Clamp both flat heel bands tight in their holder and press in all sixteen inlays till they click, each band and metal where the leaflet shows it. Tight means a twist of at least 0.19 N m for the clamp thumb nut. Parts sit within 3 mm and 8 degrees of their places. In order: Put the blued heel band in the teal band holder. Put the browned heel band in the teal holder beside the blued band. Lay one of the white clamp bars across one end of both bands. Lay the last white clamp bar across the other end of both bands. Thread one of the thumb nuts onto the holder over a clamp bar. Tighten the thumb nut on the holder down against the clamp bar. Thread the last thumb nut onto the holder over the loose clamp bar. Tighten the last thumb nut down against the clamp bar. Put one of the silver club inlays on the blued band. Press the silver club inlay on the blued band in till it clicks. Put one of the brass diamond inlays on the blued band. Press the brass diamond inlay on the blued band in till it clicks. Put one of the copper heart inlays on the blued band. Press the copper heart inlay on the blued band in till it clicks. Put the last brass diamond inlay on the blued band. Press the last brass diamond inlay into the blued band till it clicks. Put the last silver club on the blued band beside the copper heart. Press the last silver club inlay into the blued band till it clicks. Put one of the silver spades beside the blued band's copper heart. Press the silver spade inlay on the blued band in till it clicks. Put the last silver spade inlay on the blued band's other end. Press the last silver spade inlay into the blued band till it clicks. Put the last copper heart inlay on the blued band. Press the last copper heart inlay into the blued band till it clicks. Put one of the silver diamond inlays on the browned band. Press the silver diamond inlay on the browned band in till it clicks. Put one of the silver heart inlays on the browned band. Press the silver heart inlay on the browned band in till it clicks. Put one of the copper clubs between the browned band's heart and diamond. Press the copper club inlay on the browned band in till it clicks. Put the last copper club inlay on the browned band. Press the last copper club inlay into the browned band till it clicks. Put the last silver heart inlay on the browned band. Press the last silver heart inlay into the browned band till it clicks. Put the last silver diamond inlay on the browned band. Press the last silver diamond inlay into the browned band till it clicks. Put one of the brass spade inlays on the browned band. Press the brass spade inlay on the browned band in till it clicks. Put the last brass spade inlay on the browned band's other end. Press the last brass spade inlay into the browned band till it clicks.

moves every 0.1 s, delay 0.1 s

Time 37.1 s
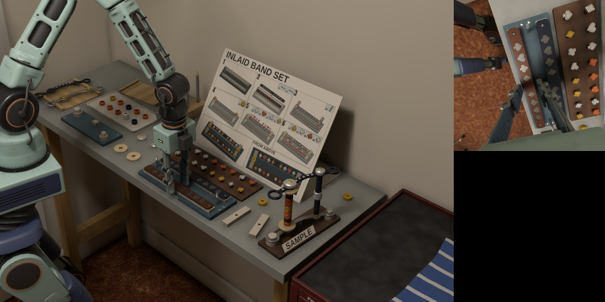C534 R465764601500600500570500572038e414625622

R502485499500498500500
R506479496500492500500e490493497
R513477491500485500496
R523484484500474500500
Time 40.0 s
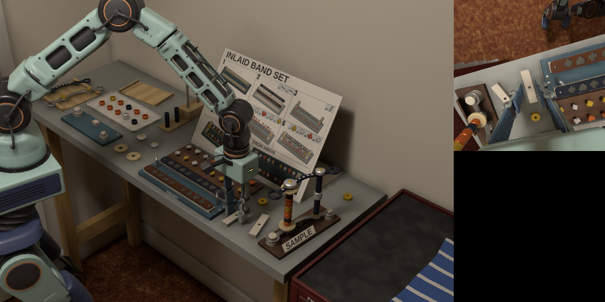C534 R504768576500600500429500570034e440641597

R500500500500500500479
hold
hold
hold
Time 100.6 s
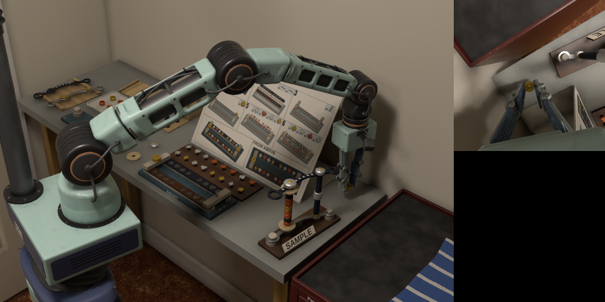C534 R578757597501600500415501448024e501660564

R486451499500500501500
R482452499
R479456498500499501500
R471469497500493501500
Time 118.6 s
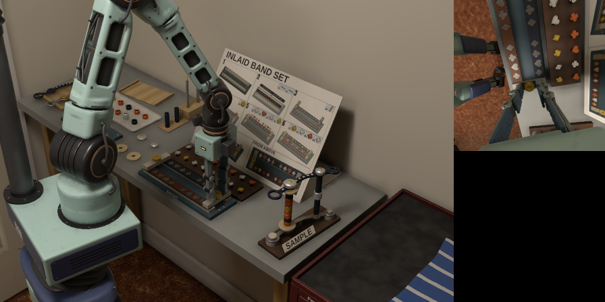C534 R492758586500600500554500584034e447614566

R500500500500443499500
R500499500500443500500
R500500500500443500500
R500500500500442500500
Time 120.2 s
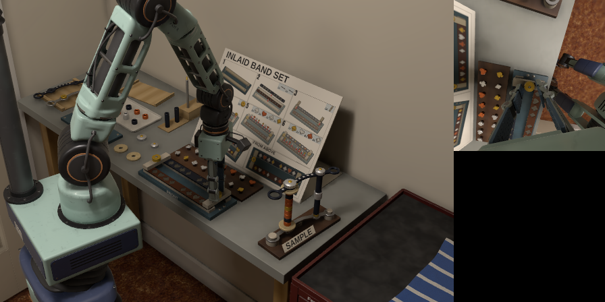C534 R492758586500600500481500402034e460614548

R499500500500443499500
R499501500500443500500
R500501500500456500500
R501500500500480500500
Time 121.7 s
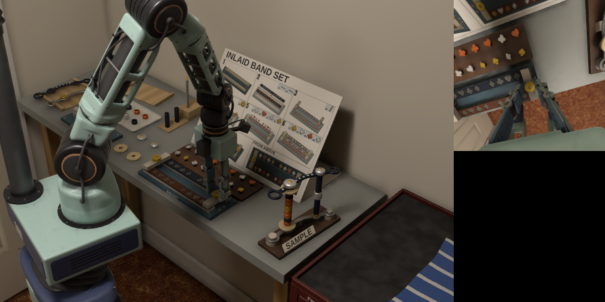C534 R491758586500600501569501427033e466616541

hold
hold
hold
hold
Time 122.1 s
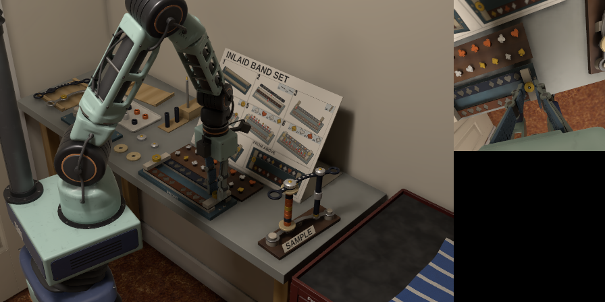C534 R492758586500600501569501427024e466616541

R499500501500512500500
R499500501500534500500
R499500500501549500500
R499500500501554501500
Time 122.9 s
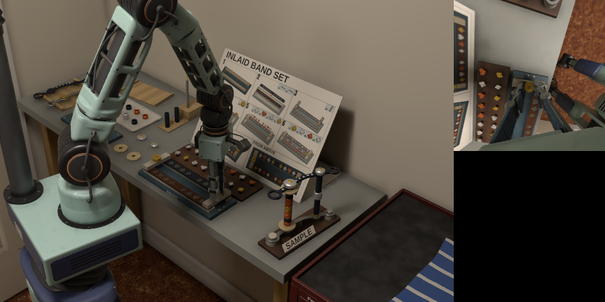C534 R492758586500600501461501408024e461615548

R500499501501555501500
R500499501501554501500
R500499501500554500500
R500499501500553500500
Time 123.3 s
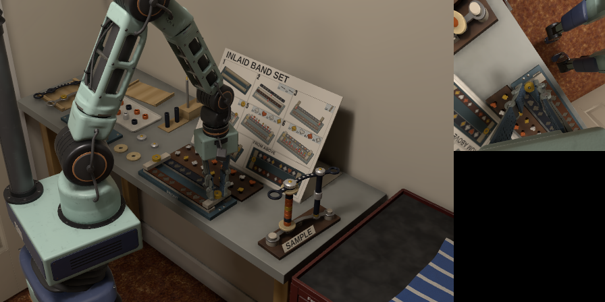C534 R492758586500600501406500467024e457614552

R500499501501554501500
R500499501501555501500
R500499501501553501500
R500499501501554501500
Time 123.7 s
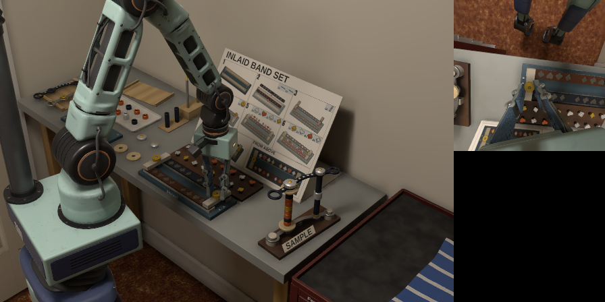C534 R491758586500600501412500547024e454614557

R500499501501554501500
R500499500500554501500
R500499500501554501500
R500499500501554501500
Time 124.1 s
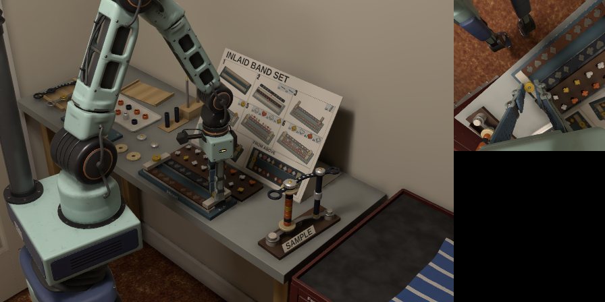C534 R492759586500600501474499597024e451614561

R500499500501554500500
R500499500500553500500e490501513
R500499500500553501500
R500499500501554501500
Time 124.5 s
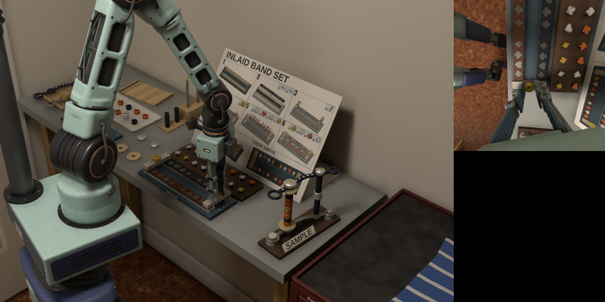C534 R492759586500600501554499584024e448614565

R500499500500553500500
R500499500500553500500
R500499500500553501500
R500499500500554501500
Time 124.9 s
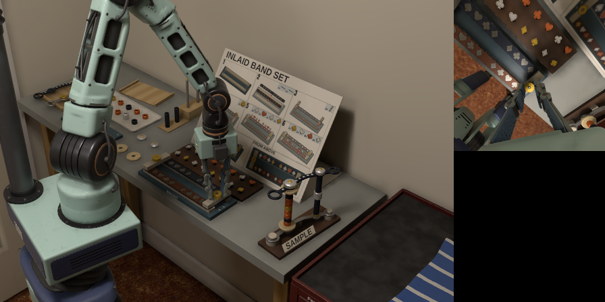C534 R492759586500600501598499518024e445615570

R500499500500554501500
R500499500500553501500
R500499499500554501500
R500499499500554501500
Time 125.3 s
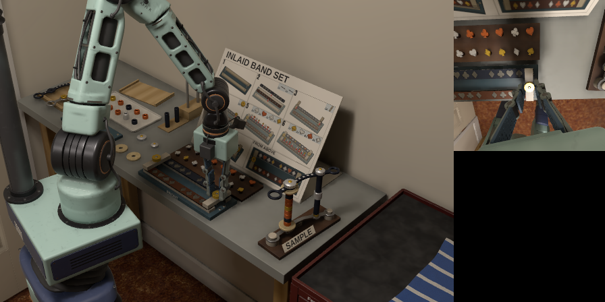C534 R492759586500600501580500440024e440617577

R500499500500542501500
R500499500500520501500
hold
hold
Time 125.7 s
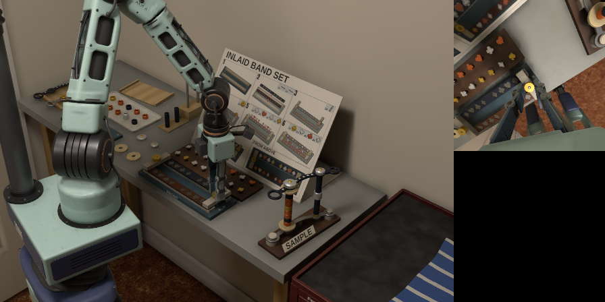C534 R492759586500600501543501410024e437620582

hold
hold
R500498500
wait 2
R500498499500500500510
R500498499500500500509
hold
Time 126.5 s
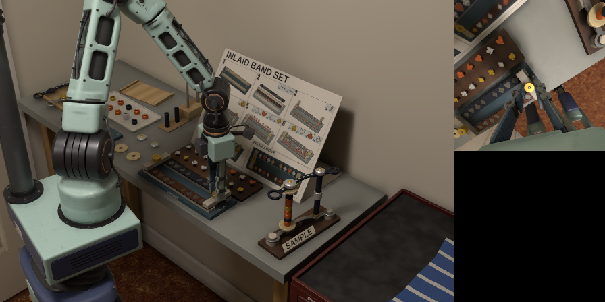C534 R492758585500600501543501410028e437620582

hold
R500500500500487500500
R500500500500463499500
R500500500500448499500
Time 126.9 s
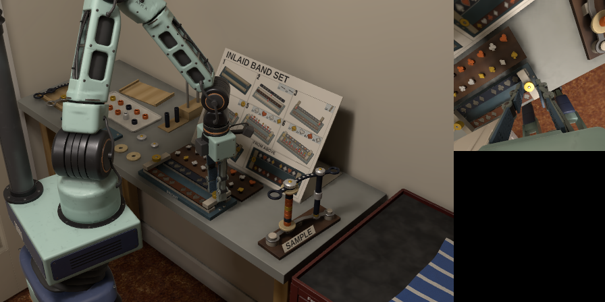C534 R492758585500600501557501418033e437619581

R500500500500443499500
R500500501500442500500
R500500500500443500500
R500500500500442499500
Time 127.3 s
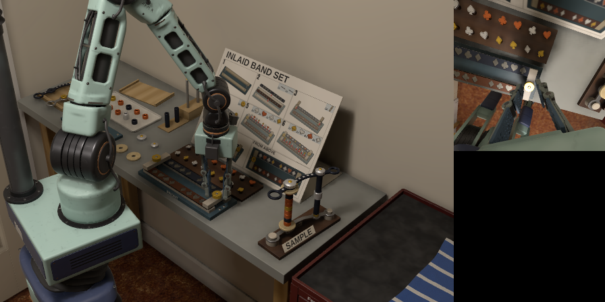C534 R492758586500600501599500490033e442616574

R500500500500443499500
R500500500500443499500
R500500500500442499500
R500500500500443500500
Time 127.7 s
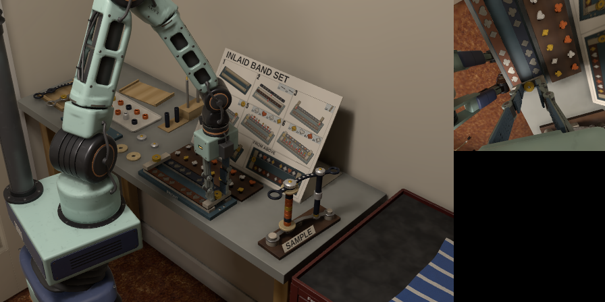C534 R492758586500600501571499571033e446615568

R500500500499444500500
R500500500499443499500
R500499500500443499500
R500499500500443500500
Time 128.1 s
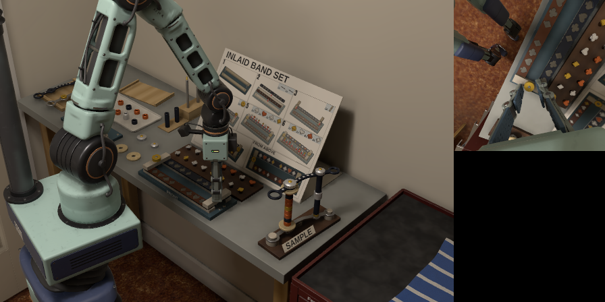C534 R492758586500600501491499600033e450614563

R500500500500442500500
R500501500500443500500
R499500500500443499500
R500500500500443499500
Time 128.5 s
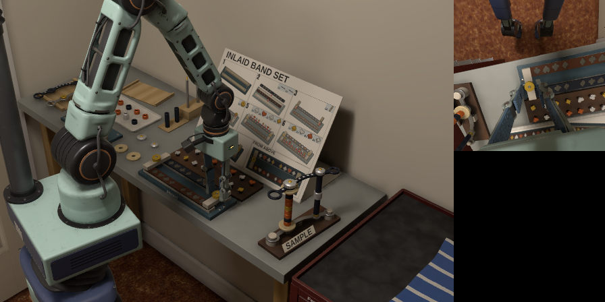C534 R492758586500600501418499557033e453614558

R500500500499443499500
R500501500499443499500
R500500500500443500500
R500500500500443500500
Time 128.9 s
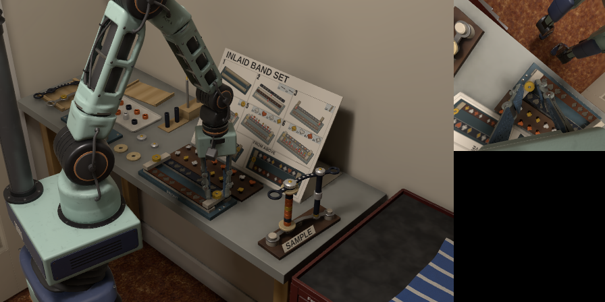C534 R491758586500600501404501472033e456614554

R500500500500443499500
R499500500499443499500
R500500500499442500500e506502492
R500501500500444500500
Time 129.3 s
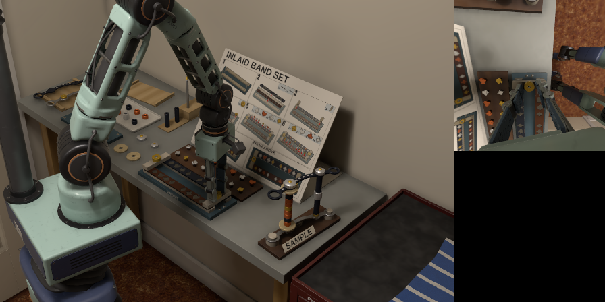C534 R491758586500600501460501408033e460614549

R500501501500443500500
R500500500500442499500
R500500500500442499500
R499500500500456500500
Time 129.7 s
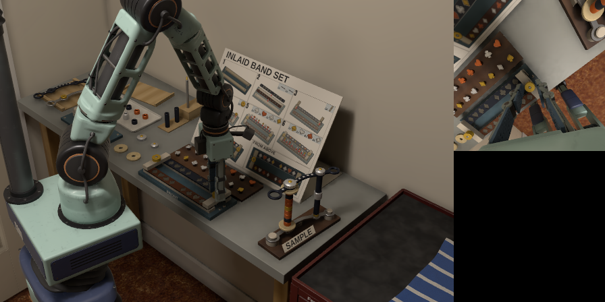C534 R491758586500600501545501411033e463615544

R500500500500480500500
R500500500500495500500
hold
hold
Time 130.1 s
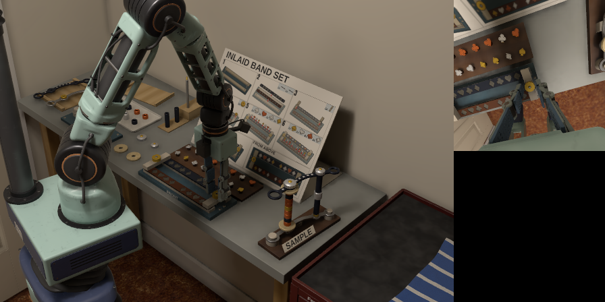C534 R491758586500600501569501428033e465616541

hold
hold
R501501500
hold
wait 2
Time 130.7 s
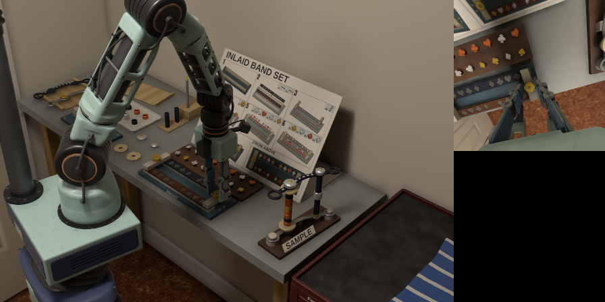C534 R491758586500600501569501428033e466616541

R500500500500500500482
hold
hold
hold
hold
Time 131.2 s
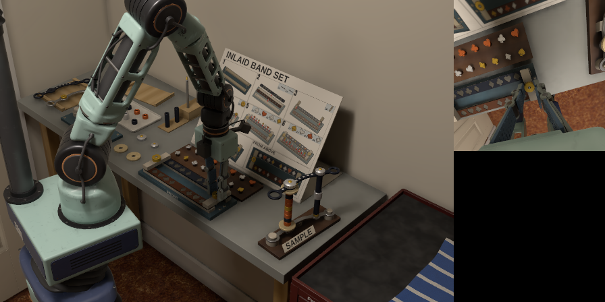C534 R492758586500600501569501428024e466616541

hold
R499500501500504500500
R499500501500523500500
R499500501500543500500
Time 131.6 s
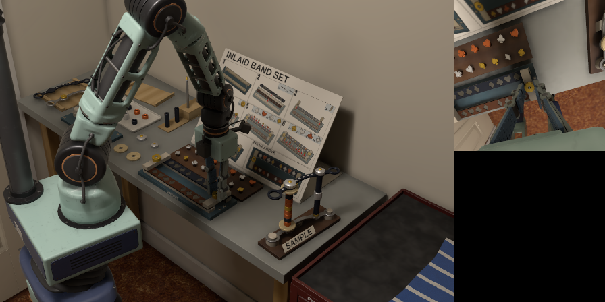C534 R492758586500600501567501426024e465616542

R500500501500553500500
R500500501501554501500
R500500501501554501500
R500500501501555500500
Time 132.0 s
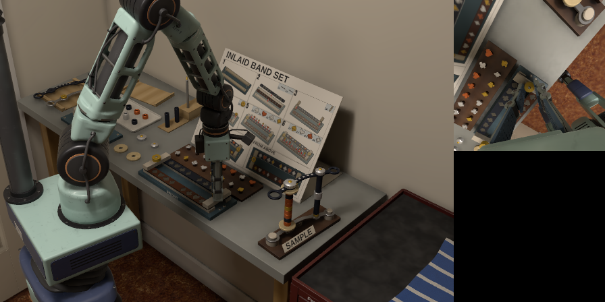C534 R492759586500600501501501400024e462615546

R500499501500554500500
R500499501500554501500
R500499501501554500500
R500499501501554500500
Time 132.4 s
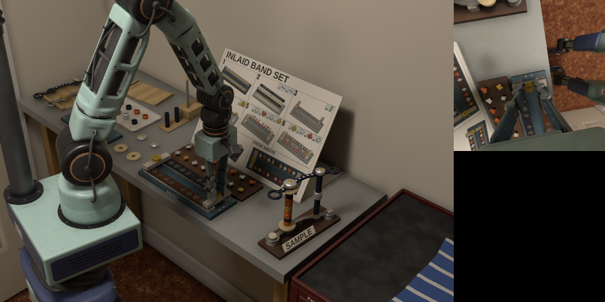C534 R492759586500600501427500431024e459614551

R500499501501554500500
R500499501501553501500
R500499501500554501500
R500499501500554501500
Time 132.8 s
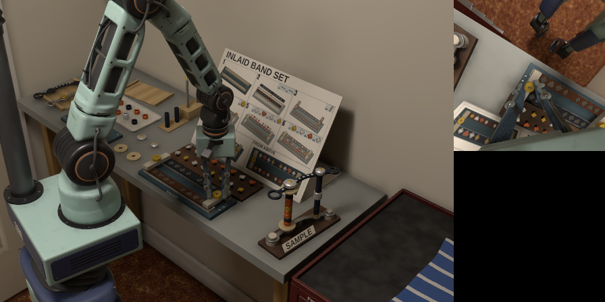C534 R492759586500600501400500507024e455614555

R500499501500554500500
R501499501501554500500
R501499501501554500500
R501499500501553501500e492500512
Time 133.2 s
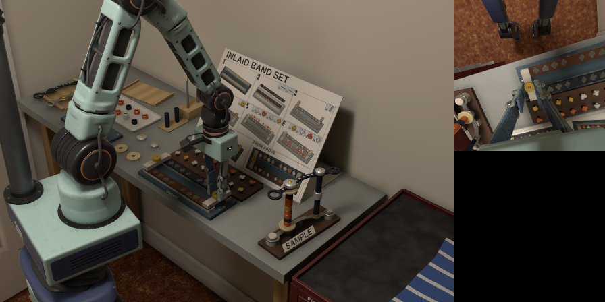C534 R492759586500600501438500578024e452614559

R501499500501554501500
R500499500500554500500
R500499500500554500500
R500499500500554501500
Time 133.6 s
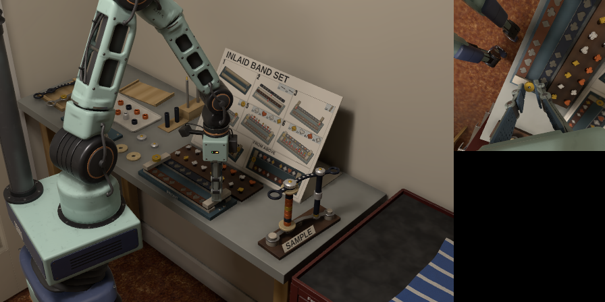C534 R492759586500600501515499599023e449614565

R500499500500554501500
R500499500500554500500
R500499500500553500500
R501499500500553501500
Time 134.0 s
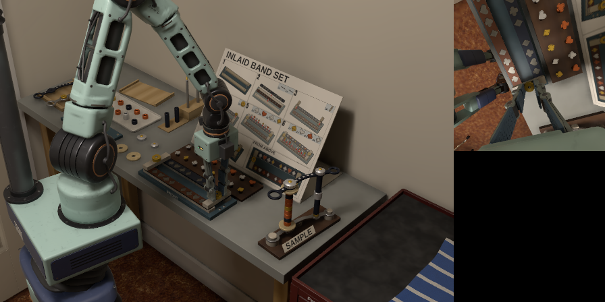C534 R492759586500600501583500556023e446615569

R501499500500554501500
R501499500500552500500
R501499500500538500500
R501499500500525500500
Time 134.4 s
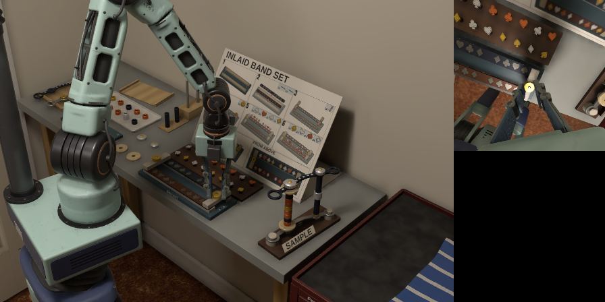C534 R492759586500600501598501479023e442617575

R501499500500520500500
R500500500500493500500
hold
hold
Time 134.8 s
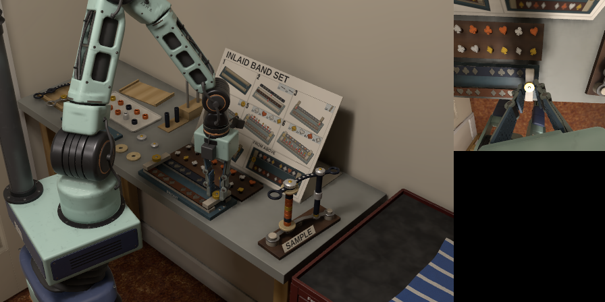C534 R492759586500600501592501461024e441617576

hold
hold
R500500499500499500510
hold
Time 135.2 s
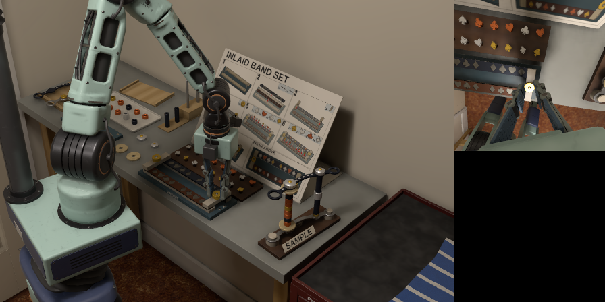C534 R492759586500600501594501466023e442617576

hold
hold
hold
hold
R500496501500499500492
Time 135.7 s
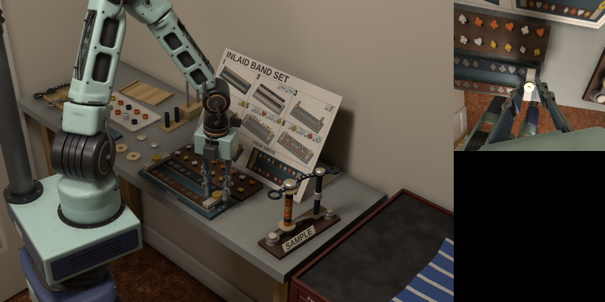C534 R492759585500600501594501466034e442617576

R502493503500498500500
R506490511500493500500
R511490520500486500500
R519494532499478500500
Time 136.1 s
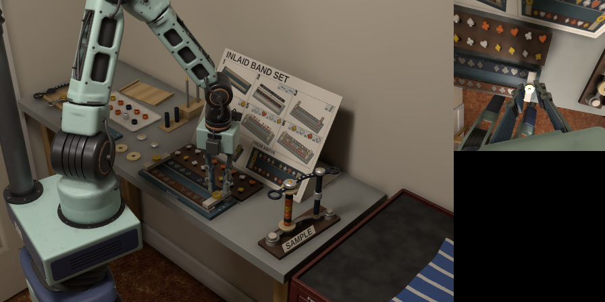C534 R494755589500600501597501474026e440616575

R525498541499471500500
R526501544499469500500
R524504540500471499500
R518511530501479499500
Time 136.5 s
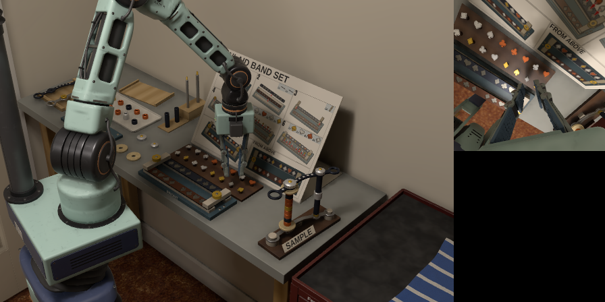C534 R504755607499600499599501517026e445622583

R511517518501488500500
R506516509501494500500
R502512503501498499500
R500506500
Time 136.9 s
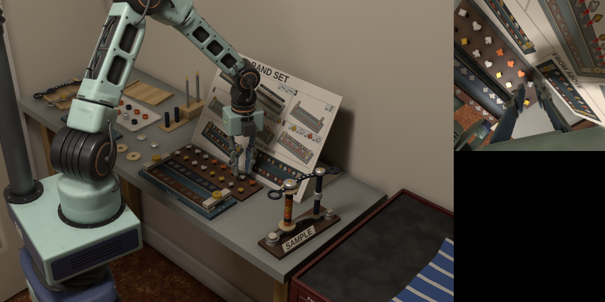C534 R508761614499600499594501534026e451629589

hold
R500500500
R500500500500500500500
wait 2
R500503500
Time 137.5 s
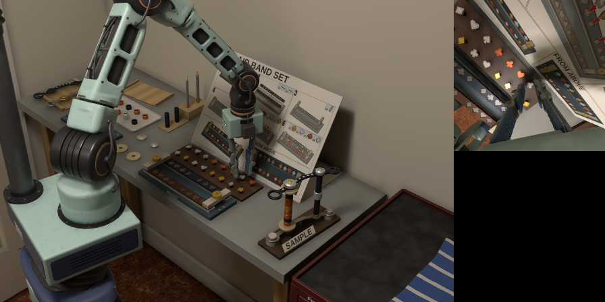C534 R508762614500600500594500534026e452629589

R500505500
R500506500
R500506499
R500504499
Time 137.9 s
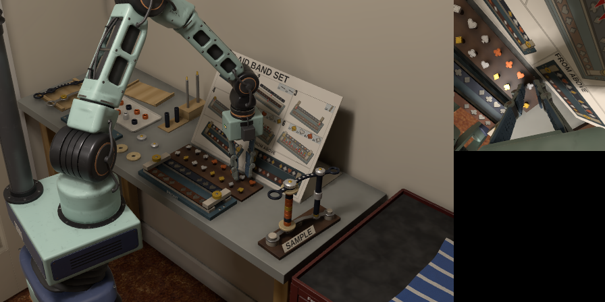C534 R508764614500600500594500534026e452630590

hold
hold
R500500500500500500489
hold
hold
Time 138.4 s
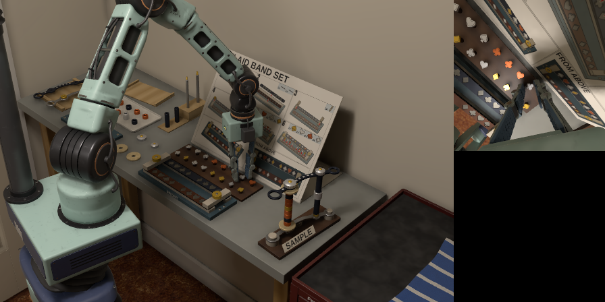C534 R508765614500600500594500534024e453630590

hold
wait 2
R499496500
R497491499500499500500
R492486497500498500500
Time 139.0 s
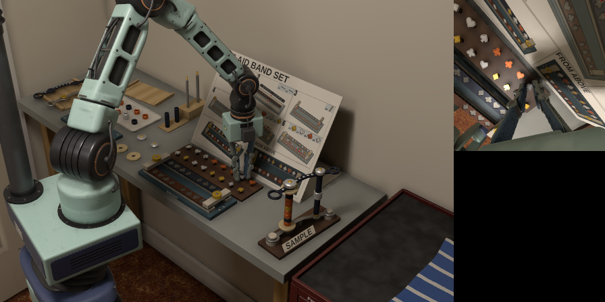C534 R508764614500600500594500534017e453630590

R484485494500495500500
R470490488500490500500
R459496484500486500500
R456500484499485500500
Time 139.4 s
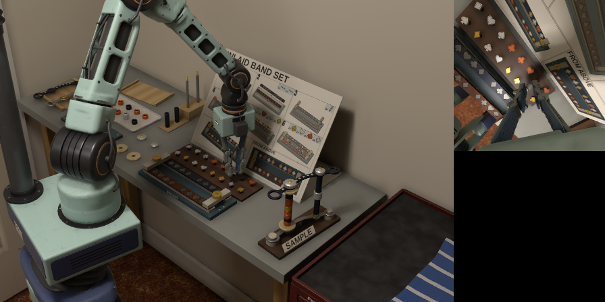C534 R500759611500600500591500542017e447624585

R462504486499487500500
R475507490499492501500
R488508495500497501500
R496507499500499501500
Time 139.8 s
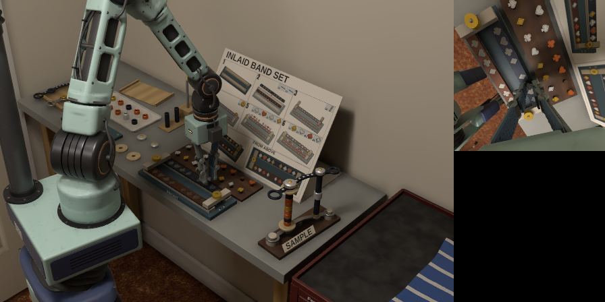C534 R485760604501600500582500558017e441618578

R500504500
R500502500
R500501500500500500506
hold
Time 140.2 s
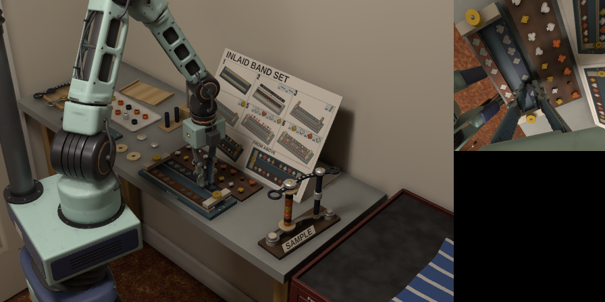C534 R484762604500600500581500559017e442619579

hold
hold
hold
hold
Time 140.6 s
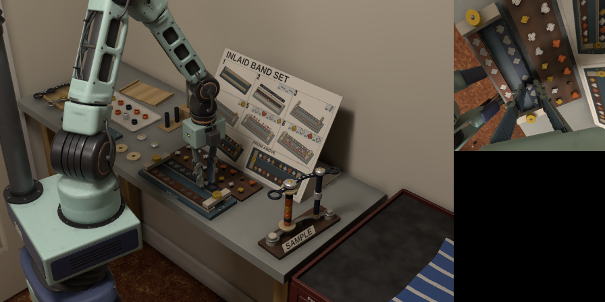C534 R484762604500600500581500559023e442619579

R500498500
R500496500
hold
R500498500
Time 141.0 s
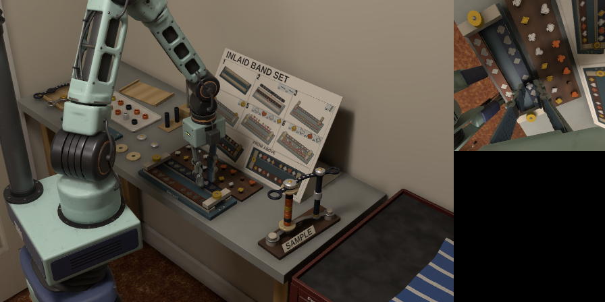C534 R483761604500600500581500559023e441618578

R500499500500500500484
hold
hold
hold
